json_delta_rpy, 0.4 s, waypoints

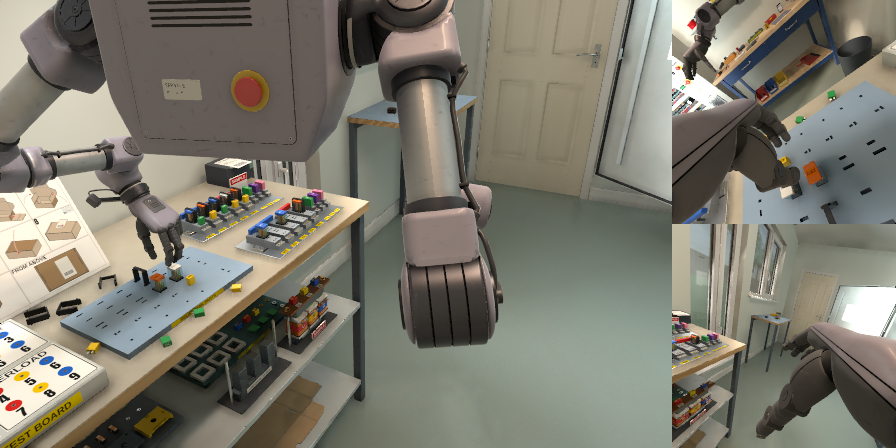R 316 -239 211, 45 38 -81, 89 -17 42, 96, tips 15 -12 123, 26 105 124, 5 106 125, -16 106 122, -40 102 103. L 226 344 103, 0 -1 -100, 25 97 -1, 39, tips 15 -20 124, 23 -74 125, 5 -74 125, -11 -40 66, -27 -38 60. Base. Camera -636 -291 655, 87 23 -44, 24 -97 -3

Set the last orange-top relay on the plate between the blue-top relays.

{"right": {"position": {"x": 0.4, "y": -0.8, "z": 0.0}, "thumb": {"thumb_x": 0.0, "thumb_y": 0.1, "thumb_z": 0.0}, "index": {"index_x": 0.0, "index_y": -0.1, "index_z": 0.0}, "ring": {"ring_x": 0.0, "ring_y": -0.1, "ring_z": 0.0}}, "left": {"position": {"x": 0.6, "y": -0.7, "z": 0.0}, "rotation": {"roll": 0.0, "pitch": -0.1, "yaw": 0.0}, "thumb": {"thumb_x": 0.1, "thumb_y": 0.3, "thumb_z": 0.0}, "index": {"index_x": 0.0, "index_y": 0.5, "index_z": 0.0}, "middle": {"middle_x": 0.0, "middle_y": 0.5, "middle_z": 0.1}, "ring": {"ring_x": 0.0, "ring_y": 0.0, "ring_z": 0.1}, "little": {"little_x": 0.0, "little_y": 0.0, "little_z": 0.1}}, "base": {"forward": -27.4, "left": 36.5, "turn_left": -1.6}}
